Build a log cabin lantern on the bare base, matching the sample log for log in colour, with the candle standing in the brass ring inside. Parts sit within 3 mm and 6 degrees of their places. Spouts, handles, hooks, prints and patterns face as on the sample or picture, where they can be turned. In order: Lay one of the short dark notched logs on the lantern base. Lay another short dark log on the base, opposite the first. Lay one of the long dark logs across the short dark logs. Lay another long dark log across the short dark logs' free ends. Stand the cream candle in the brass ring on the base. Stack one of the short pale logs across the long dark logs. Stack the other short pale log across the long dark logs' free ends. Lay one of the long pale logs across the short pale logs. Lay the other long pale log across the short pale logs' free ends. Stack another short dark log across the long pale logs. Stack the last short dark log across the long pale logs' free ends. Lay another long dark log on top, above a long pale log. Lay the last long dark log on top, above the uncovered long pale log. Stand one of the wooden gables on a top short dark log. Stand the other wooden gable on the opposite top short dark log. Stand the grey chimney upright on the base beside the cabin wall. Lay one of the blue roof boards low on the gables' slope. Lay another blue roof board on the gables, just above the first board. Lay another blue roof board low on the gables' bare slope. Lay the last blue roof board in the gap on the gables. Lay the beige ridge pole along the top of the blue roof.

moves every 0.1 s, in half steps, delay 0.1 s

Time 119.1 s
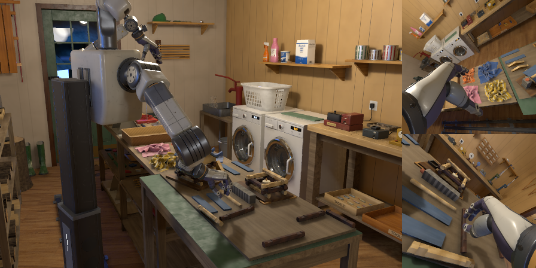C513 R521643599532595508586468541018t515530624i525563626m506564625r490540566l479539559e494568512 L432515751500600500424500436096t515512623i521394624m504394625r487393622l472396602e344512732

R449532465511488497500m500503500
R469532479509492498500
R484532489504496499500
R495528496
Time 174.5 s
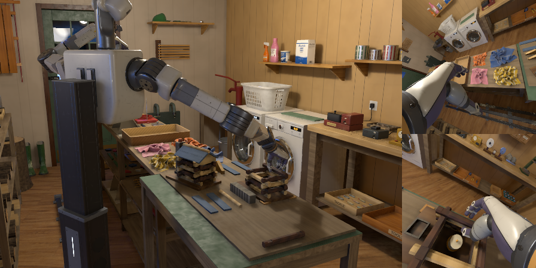C513 R587636661492597522591498541030t515524624i524569625m507569625r490541562l478540557e532560571 L393515754500600500443500418096t515512623i521394624m504394625r487393622l472396602e312511713

R498472499500502500500r500500502
R498460483498508499500r500500502
R494458455498518501500r500500502l501500501
R491470427496526501500r500500502e502464440
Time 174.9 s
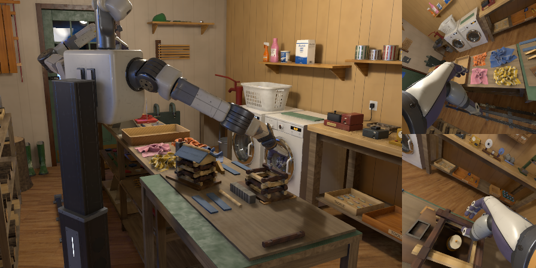C513 R587631660493597522592498539029t515525624i524569625m507569625r490541564l478540558e533558569 L393515754500600500443500418096t515512623i521394624m504394625r487393622l472396602e312511713

R488490408495534503500e499462437
R487506399495538505500l500499501
R487512399495538505500
R488512399493538502500
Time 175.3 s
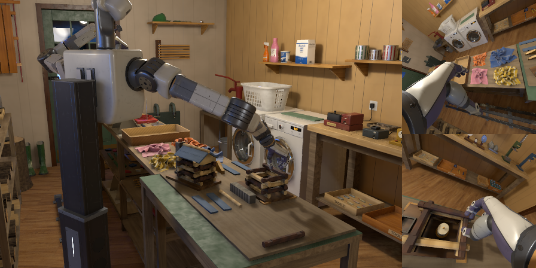C513 R585628642496598520598500518029t515525624i524569625m507569625r490540566l479540559e533551556 L392514754500600500443500418096t515512623i521394624m504394625r487393622l472396602e312511713

R488510399493538502500
R488510399493538504500
R487510397493540504500
R487510399495540505500
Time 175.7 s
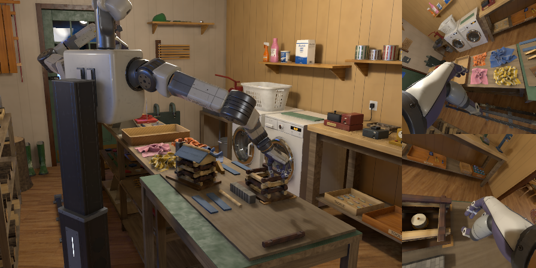C513 R583630621500599517599502490029t515525624i524569625m507569625r490540566l479539560e531544546 L393515754500600500443500418096t515512623i521394624m504394625r487393622l472396602e312511713

R488510399495538503500
R488512399493538502500
R488512399493538504500
R487510399493538504500
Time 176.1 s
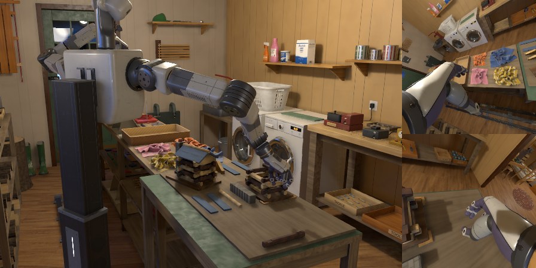C513 R580632600502599513593503463029t515525624i524569625m507569625r490540566l479539560e530535541 L393515754500600500443500418096t515512623i521394624m504394625r487393622l472396602e312511713

R487510399493538504500
R488510399493538504500
R490510400493538502500
R489510397493540502500
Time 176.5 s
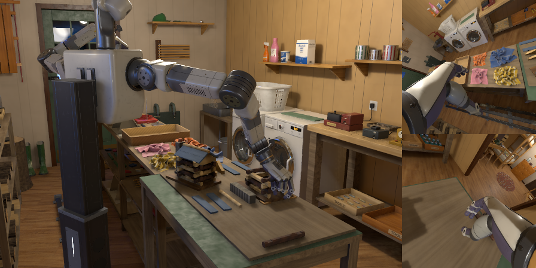C513 R577634579502600508579503439029t515525624i524569625m507569625r490540566l479539560e529528538 L392515754500600500443500418096t515512623i521394624m504394625r487393622l472396602e312511713

R488510399495538503500
R488512399495538505500
R488516401493538504500
R491534414493534502500
